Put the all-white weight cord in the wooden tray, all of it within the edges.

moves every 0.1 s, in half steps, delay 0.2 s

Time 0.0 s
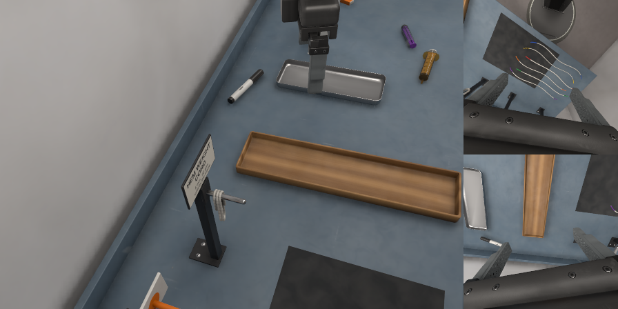C550 R523604378500600500498500400110e580510388 L538582257500600500499500400110e527498196

hold
R504508491499500504500
R511522478499498509492
R512544462497496518500
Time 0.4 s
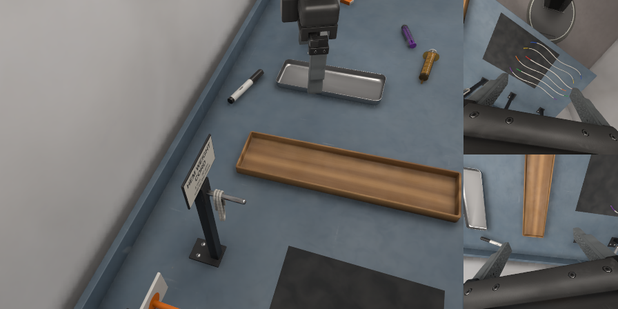C550 R523604378500600500498500400110e580510388 L538582257500600500499500400110e527498196

R507564449495492528494
R495572442494492535500
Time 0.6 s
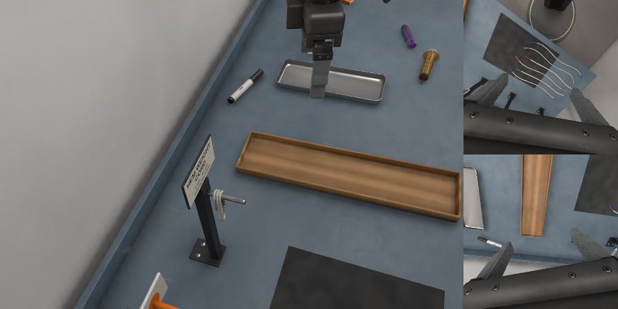C550 R524607375496600500499499400102e582512390 L538582257500600500499500400110e527498196

R485574442494494540495
R478570448494496540500
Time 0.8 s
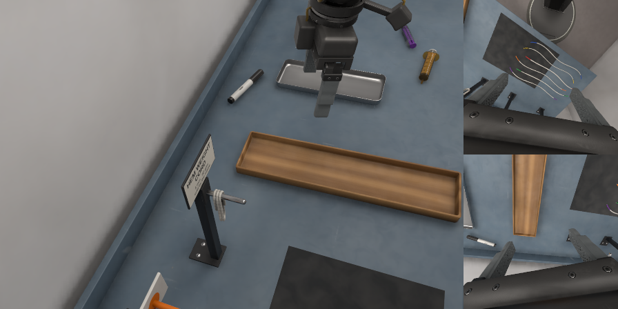C550 R524614370485599497502498400096e585519394 L538582257500600500499500400110e527498196

R477566454493496541495
R477558457494496543500
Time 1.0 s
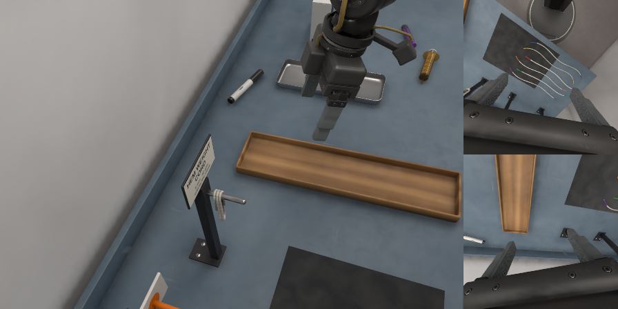C550 R523621364472596495504496400091e588529398 L538582257500600500499500400110e527498196

R477552457494496543495
R479546460494498543500
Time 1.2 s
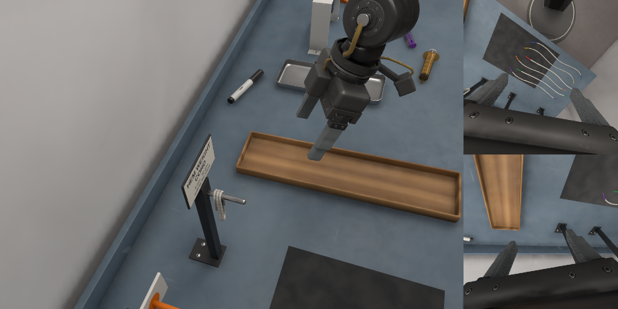C550 R520628360459591492506495400086e592542402 L538582257500600500499500400110e527498197

R480540466495502541494
R479532468497504542500
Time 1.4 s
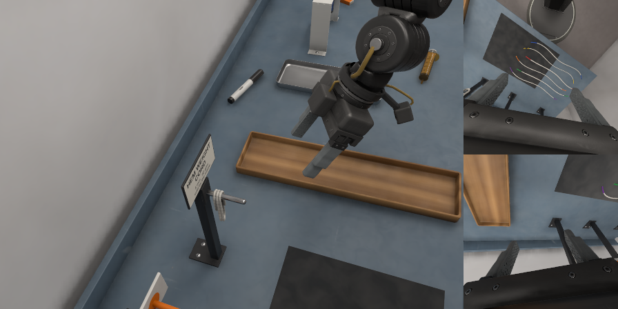C550 R518633356446584490509494401081e595549403 L538582257500600500499500400110e527498196

R479526468497506542494
R480518466499508543500
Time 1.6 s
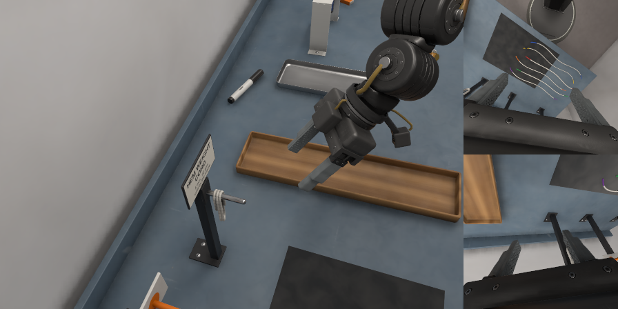C550 R515637352435575489509494401075e596551404 L538582257500600500499500400110e527498196

R478508462501512543494
R477500457504514542500
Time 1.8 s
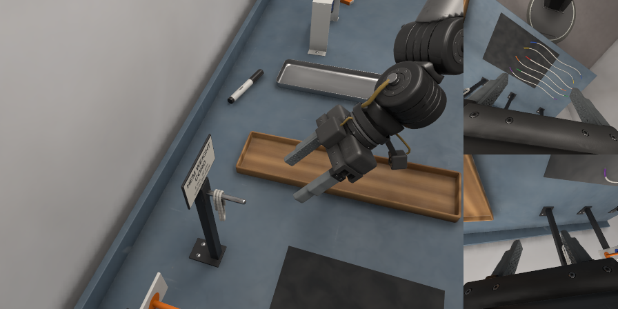C550 R513639348425565490508493401069e596559404 L538582257500600500499500400110e527498196

R476492451504516542494
R477484447505518541500
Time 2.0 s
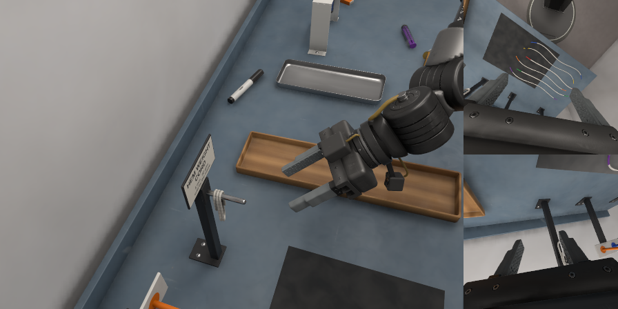C550 R511640344416554493505495400063e596572403 L538582257500600500499500400110e527498196

R477476442507522539495
R480466446507522535500
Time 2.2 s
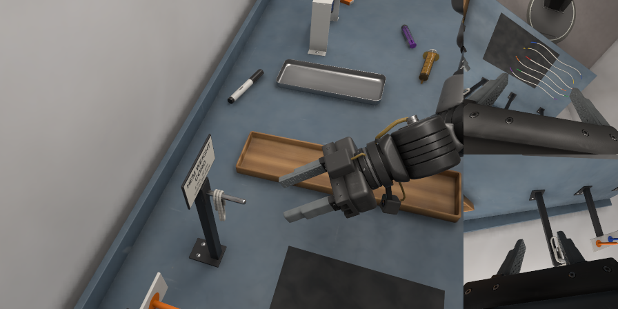C550 R509639338409542498500496400057e598592398 L538582257500600500499500400110e527498196

R479460450508524533500e536666339
R481460464509520526500e532622356
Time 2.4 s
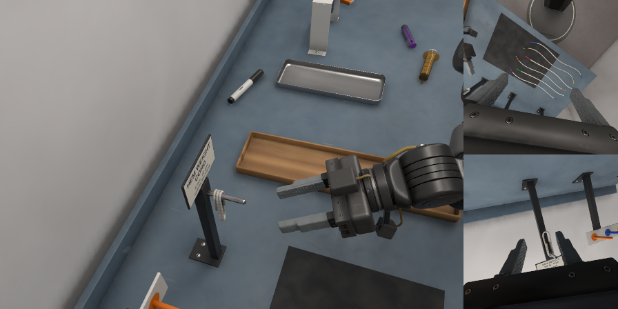C550 R506636332405530505494497400052e601613387 L538582257500600500499500400110e527498196

R485468477506516516500e523582386
R491478491503510510500e508540437
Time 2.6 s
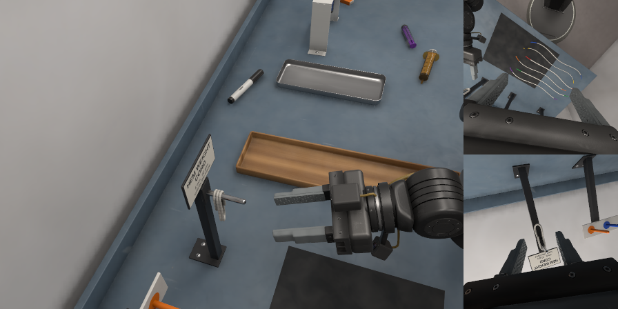C550 R504632327403520513487499401052e604630372 L538582257500600500499500400110e527498197

R496490499501504506497e504514471
R499498502500502503497e502504494
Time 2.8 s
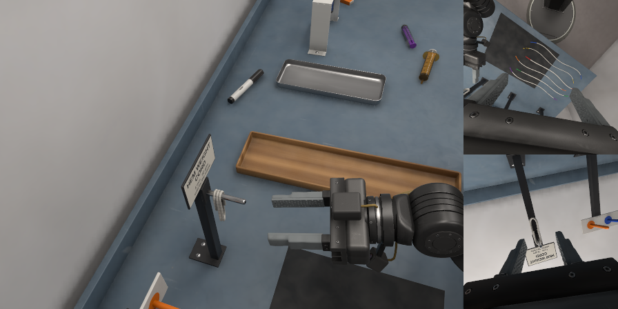C550 R503629325403516517482500402052e607639359 L538582257500600500499500400110e527498197

R499500502502500501497
hold
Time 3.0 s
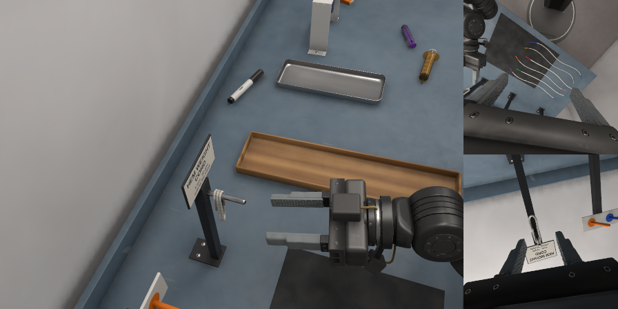C550 R502629325403514519481500402052e607641356 L538582257500600500499500400110e527498197

R500500500500500500500
R501500498
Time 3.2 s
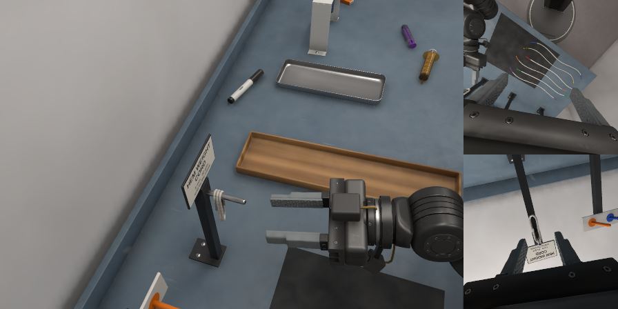C550 R502629326403514519481500402049e607641356 L538582257500600500499500400110e527498197

hold
hold
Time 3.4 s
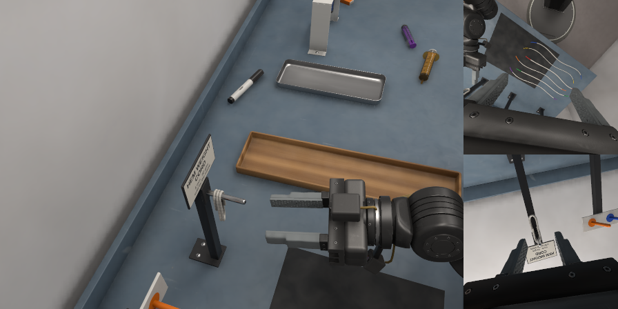C550 R502629325403514519481500402049e607641356 L538582257500600500499500400110e527498197

R499500502500500500497
R485500507500504500500
R468500514500510500500
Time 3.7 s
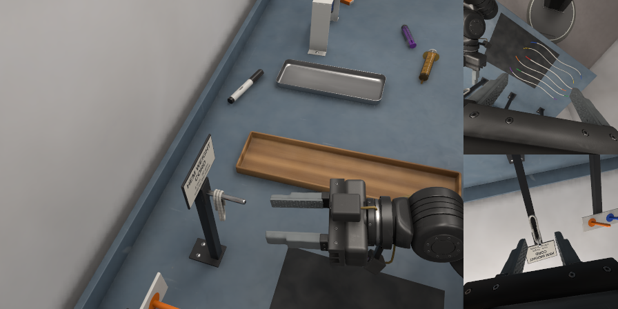C550 R502629325403514519481500402049e607641356 L538582257500600500499500400110e527498197

R449500520500516500496
R437500524500518500500e446526449
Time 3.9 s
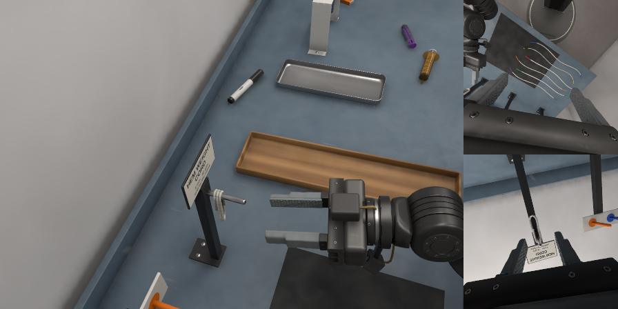C550 R502629326403514520480500402046e606641355 L538582257500600500499500400110e527498197

R433500526500518500495
R440500526500516500500
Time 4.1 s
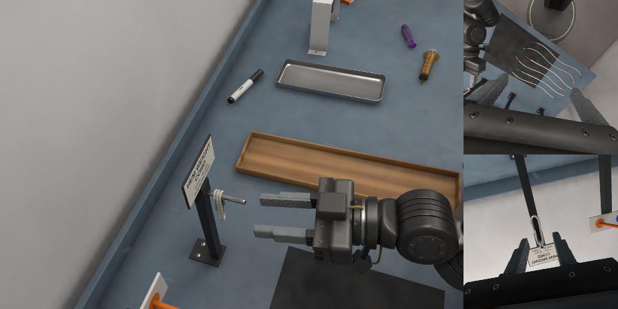C550 R497629328404514525475500403042e602643352 L538582257500600500499500400110e527498197

R453498521500512500500
R469500512
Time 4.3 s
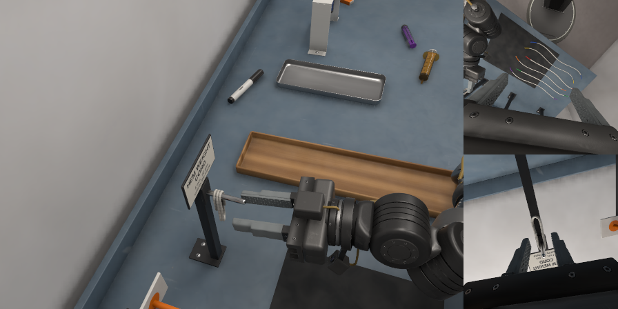C550 R490629330406514531469500405037e596646347 L538582257500600500499500400110e527498197

R485500507
hold
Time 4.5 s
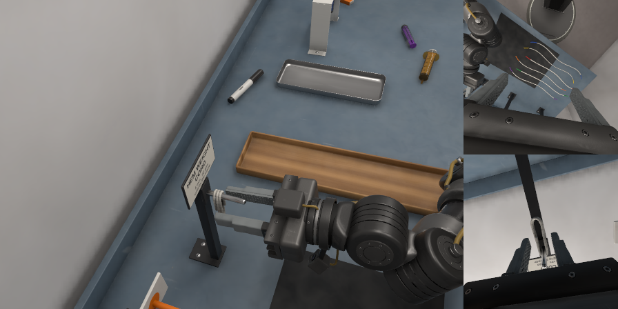C550 R485629333407513535465500406037e591646345 L538582257500600500499500400110e527498197

hold
R500500500500500500496
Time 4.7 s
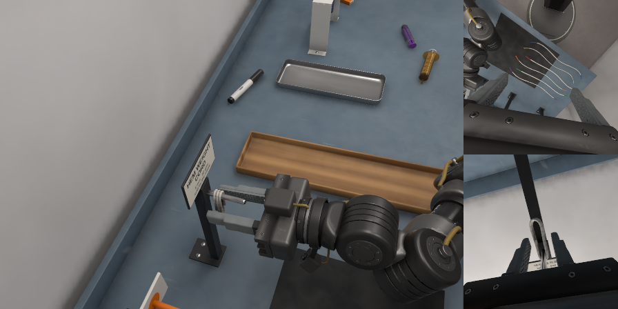C550 R483629334408514536464500407037e589646345 L538582257500600500499500400110e527498197

hold
hold
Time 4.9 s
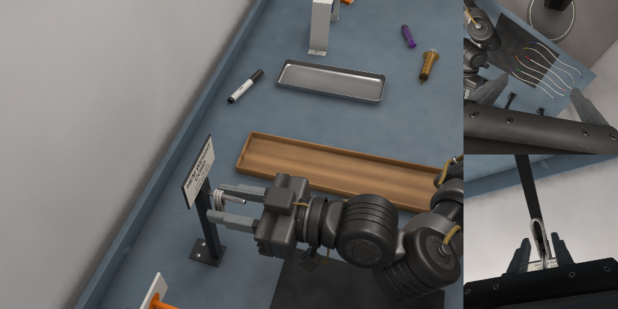C550 R483629334408514536464500407037e589646345 L538582257500600500499500400110e527498197

R501498498500500500496
R501498498
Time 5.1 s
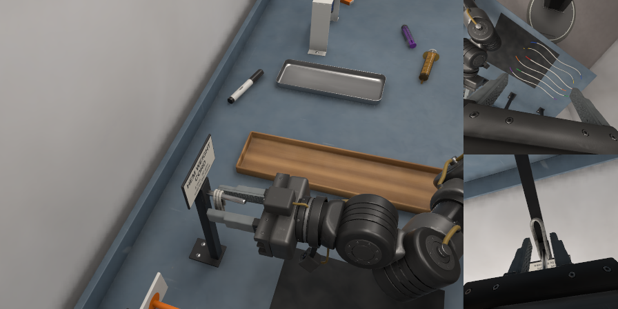C550 R483629334408514536464500407033e589646345 L538582257500600500499500400110e527498197

R501500498500500500496
R500500500
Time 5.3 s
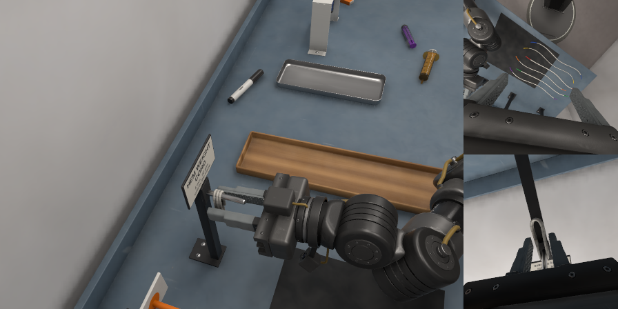C550 R483629334408514536464500407029e589646345 L538582257500600500499500400110e527498197

R500500500500500500496
hold
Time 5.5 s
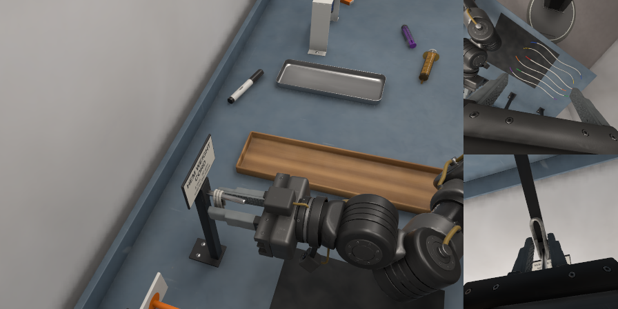C550 R483629334408514536464500407025e589646345 L538582257500600500499500400110e527498197

R500500500500500500496
hold
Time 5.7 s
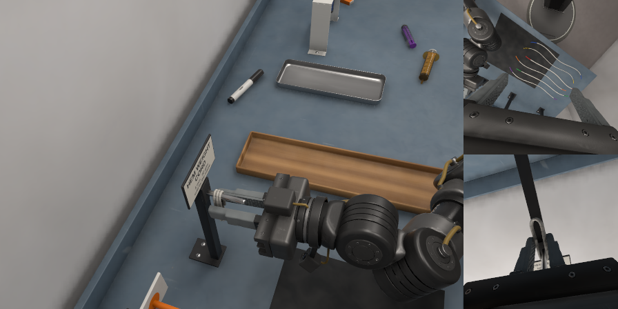C550 R483629334408514536464500407021e589646345 L538582257500600500499500400110e527498196

R500500500500500500496
hold
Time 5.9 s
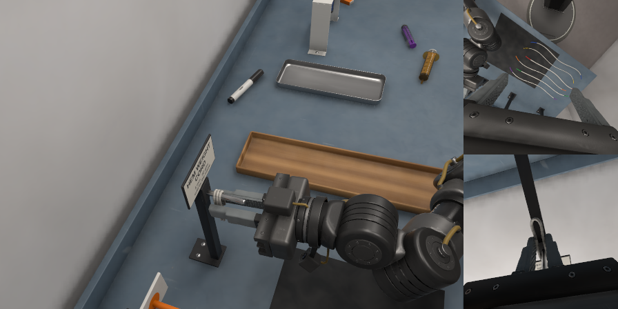C550 R483629334408514536464500407017e589646345 L538582257500600500499500400110e527498196

R500500500500500500497
hold
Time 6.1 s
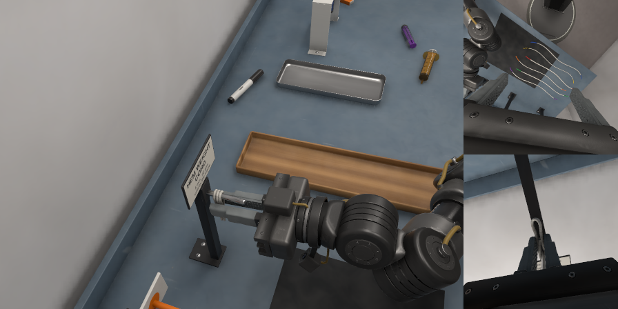C550 R483629334408514536464500407013e589646345 L538582257500600500499500400110e527498197

R500498500500500500497
hold
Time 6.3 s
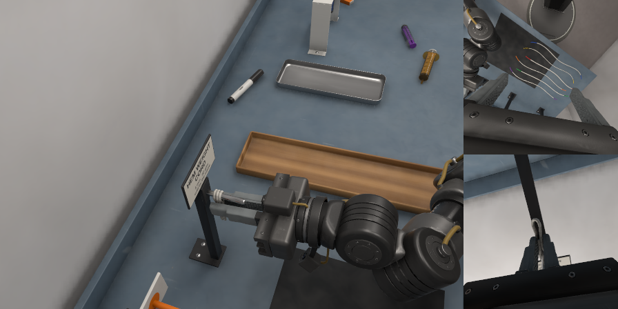C550 R483629334408514536464500407010e589646345 L538582257500600500499500400110e527498197

hold
hold
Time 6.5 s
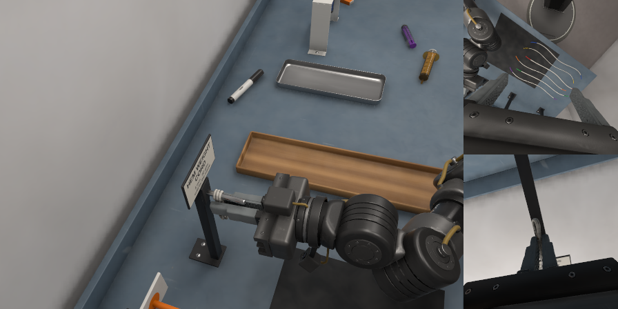C550 R483629334408514536464500407007e589646345 L538582257500600500499500400110e527498197

R501500498500500500497
hold
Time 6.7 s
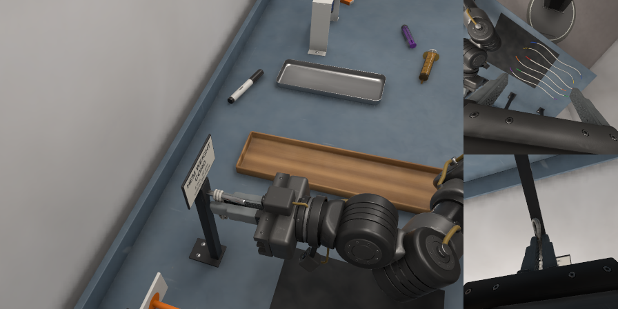C550 R483629334408514536464500407007e589646345 L538582257500600500499500400110e527498197

hold
R500500500
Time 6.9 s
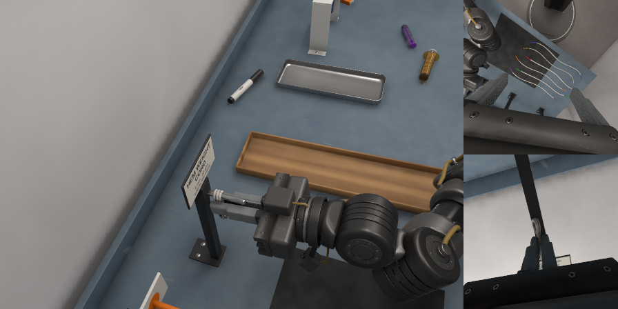C550 R483629334408514536464500407006e589646345 L538582257500600500499500400110e527498197

hold
R505500496500498500500
R517500493500496500500
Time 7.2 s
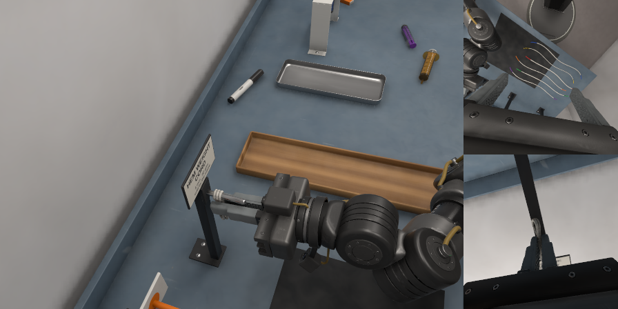C550 R483629334408514536464500407006e589646345 L538582257500600500499500400110e527498197

R532500486500494500500
R547500482500492500500
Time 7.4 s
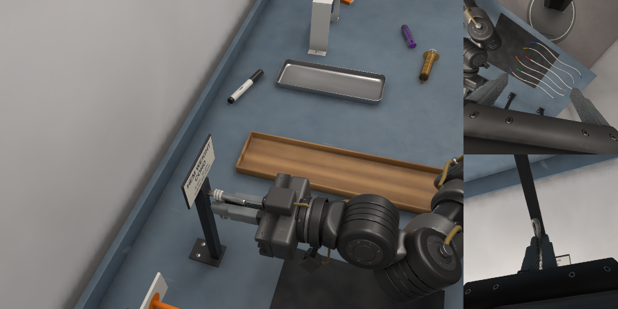C550 R483629333407514535464500407006e589646345 L538582257500600500499500400110e527498197

R555502478500492500500
R558502477500492500500
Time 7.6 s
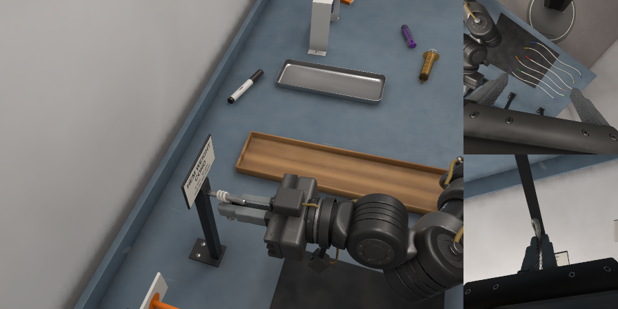C550 R487628332407513533467500406006e592646345 L538582257500600500499500400110e527498196

R551502480500492500500
R540500485
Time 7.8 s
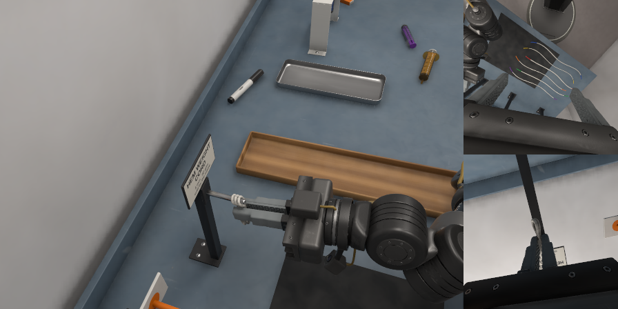C550 R492628330406513531469500405006e597646346 L538582257500600500499500400110e527498197

R524498490500496500500
hold
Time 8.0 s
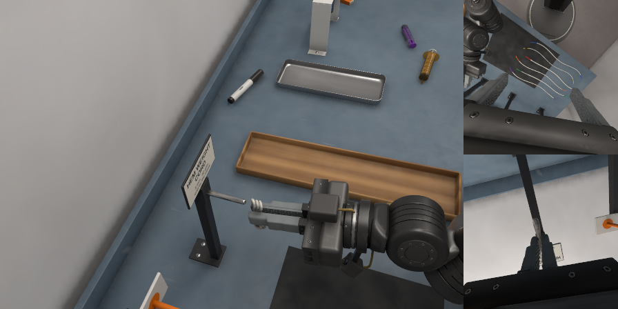C550 R497628328405513528472500404006e602646346 L538582257500600500499500400110e527498197

hold
hold
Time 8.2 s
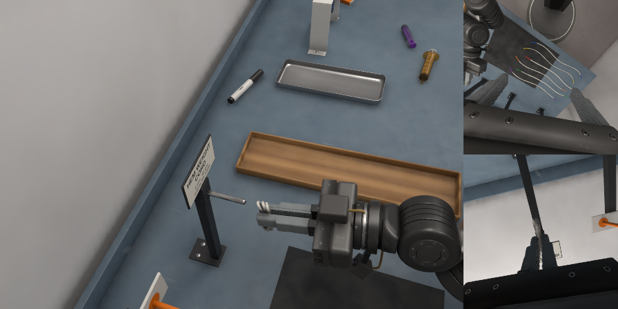C550 R499628327405514527472500404006e605646345 L538582257500600500499500400110e527498196

hold
hold
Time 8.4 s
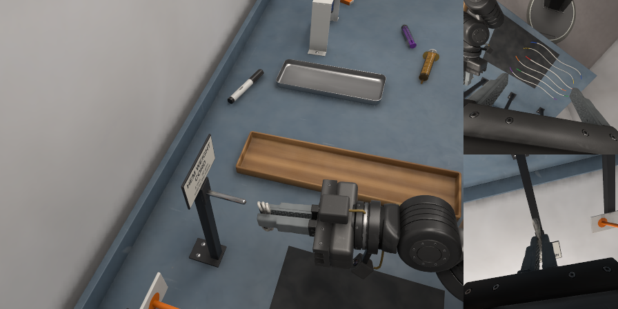C550 R499628327405514527473500404006e605646346 L538582257500600500499500400110e527498196

hold
R507510515498498496500e502484536
R513520534494494491500
R520532558492492484500
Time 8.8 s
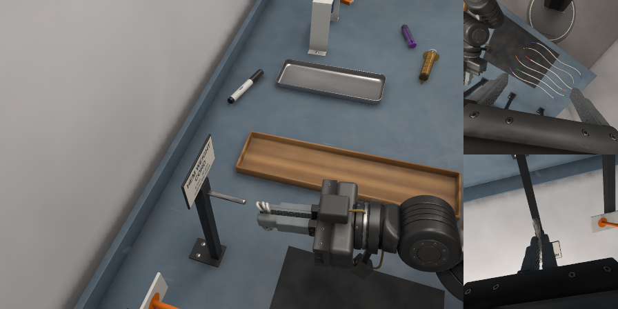C550 R499628327405513527473500404006e605646346 L538582257500600500499500400110e527498197

R528540574488490479500
R536544587487490474500
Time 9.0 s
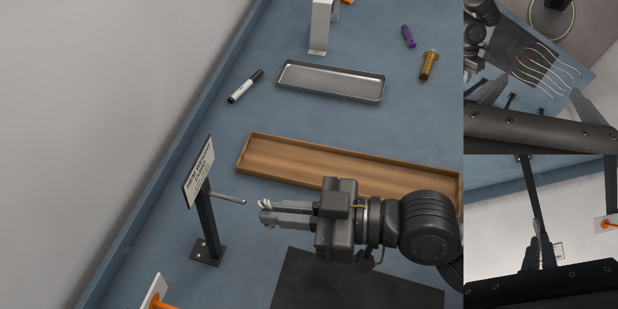C550 R500630330405517526474499403006e606643353 L538582257500600500499500400110e527498196

R541546591486492468500
R545546589488496462500
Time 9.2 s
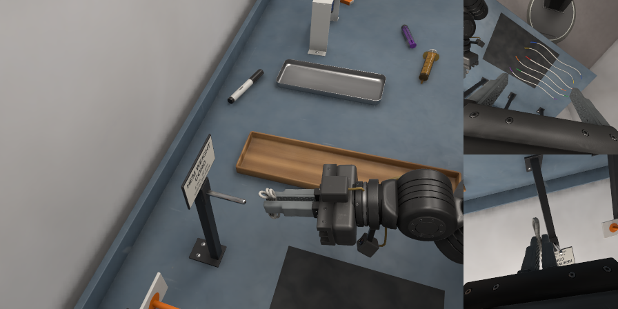C550 R503634337405524522477497403006e608633367 L538582257500600500499500400110e527498196

R545544581489498460500 L500500497
R546542577491500461500
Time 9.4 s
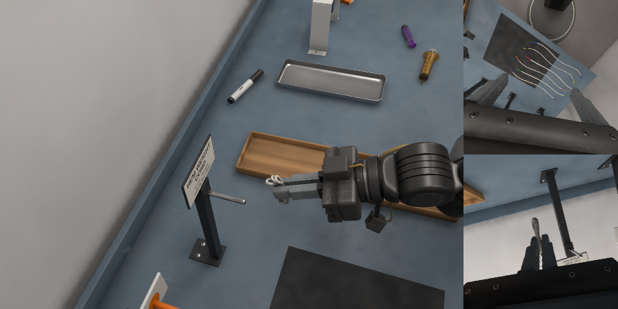C550 R507639346408535518479494402006e609616384 L538582257500600500499500400110e527498196

R547542573491502461500
R547542568492504460500
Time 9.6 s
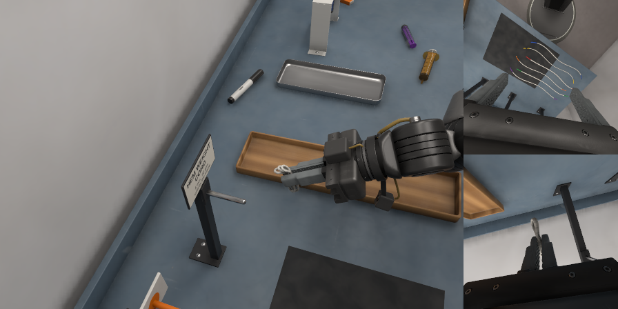C550 R512644355413547515479494402006e605595397 L538582257500600500499500400110e527498196

R546540563493504461500
R547540558493506461500
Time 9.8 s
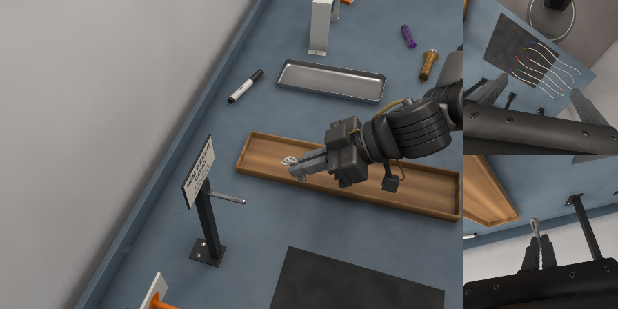C550 R516648362420558514478494403006e601576402 L538582257500600500499500400110e527498196

R547538551492506460500
R545536544492508460500
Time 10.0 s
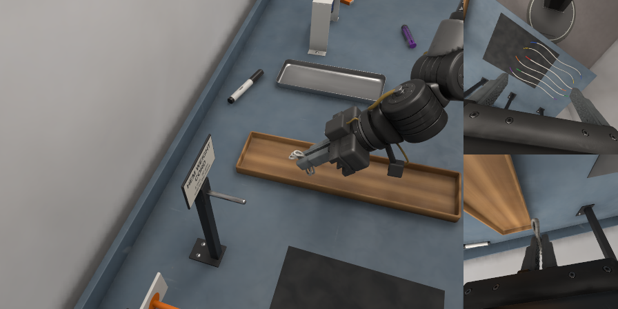C550 R521652369429569514476495403006e597563404 L538582257500600500499500400110e527498196

R540534536492508460500
R535530527492508463500
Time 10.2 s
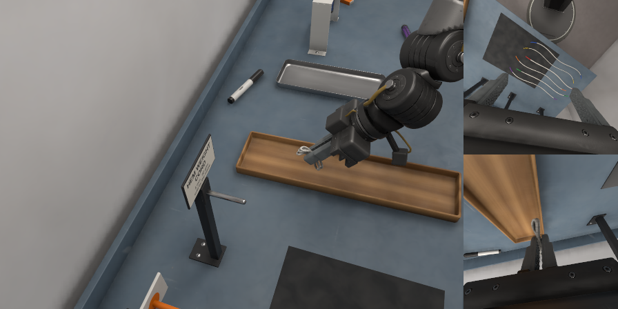C550 R525656374439578514473496404006e595555404 L538582257500600500499500400110e527498196

R527524517493508468500
R520516507496506475500
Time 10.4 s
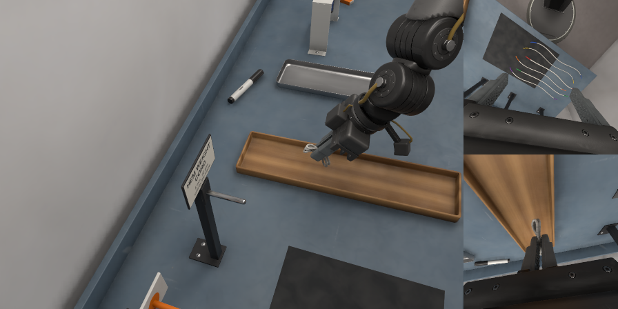C550 R530660378450586513470497405006e593552404 L538582257500600500499500400110e527498196

R513510502497504483500
R507504500499502492500
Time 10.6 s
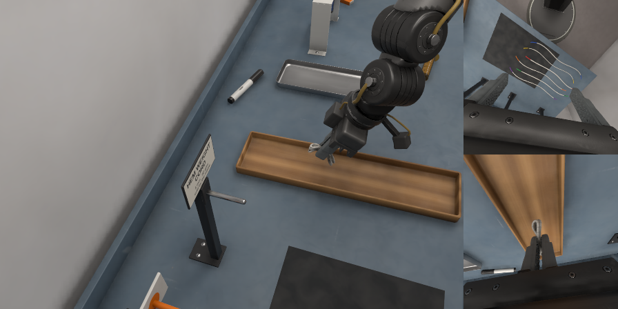C550 R532662381461591512467499406006e593553404 L538582257500600500499500400110e527498196

hold
hold
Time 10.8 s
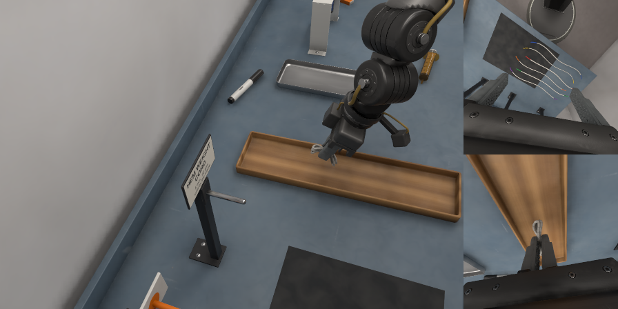C550 R534663381466593512465500406006e594556404 L538582257500600500499500400110e527498196

hold
hold
